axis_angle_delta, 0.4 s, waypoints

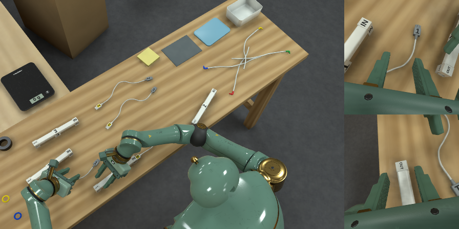R 508 268 57, -9 70 -70, 99 12 -1, 42. L 588 353 67, 28 -61 -74, -91 -41 -1, 38. Camera 53 352 1414, 36 -30 -88, -56 -82 6

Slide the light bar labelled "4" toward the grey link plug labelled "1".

right position: -0.1 1.2 -2.9; rotation: 0.75 -0.48 0.45 0.9
left position: 0.0 0.0 0.0; rotation: -0.88 -0.22 -0.42 0.2
